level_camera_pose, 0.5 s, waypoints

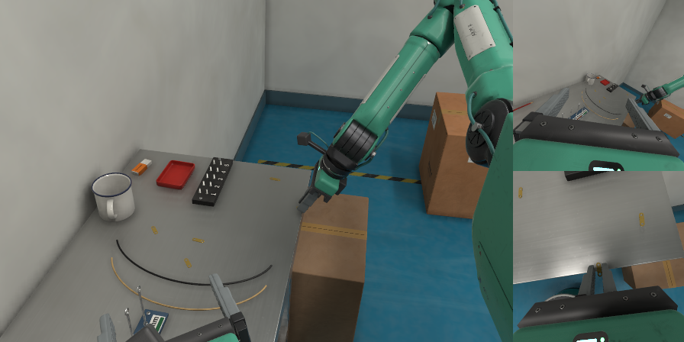R 112 745 900, -46 89 9, 21 1 98, 14. L -99 431 347, -33 19 92, 93 -12 36, 110. Camera 759, 0 59 81, 100 0 0
R528686475454589509521501598014 L475608337467519592593488536110

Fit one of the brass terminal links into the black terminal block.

R529687475454589509521501598007
